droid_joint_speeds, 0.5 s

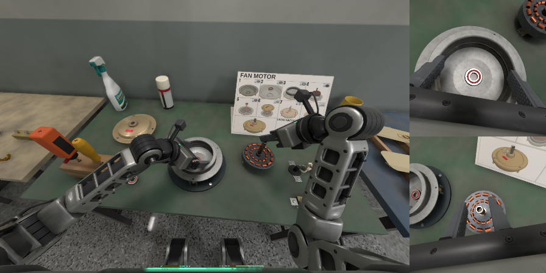R joints 12 4 10 134 26 -113 160, 417 -212 160, 54 29 -79, 47 -89 0, 36. L joints 20 31 -44 122 -146 67 7, 408 31 74, 44 -53 -72, -76 -65 1, 107. Torso joints 386. Base. Head 0 49. Camera 118 0 497, 66 0 -75, 0 -100 0

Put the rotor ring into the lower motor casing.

[0.01, 0.00, 0.00, -0.01, 0.00, 0.00, 0.00, 0.67, -0.04, -0.01, -0.04, -0.11, -0.03, -0.07, -0.04, 0.00, -0.001, 0.000, 0.000, 0.000, 0.00, 0.00]
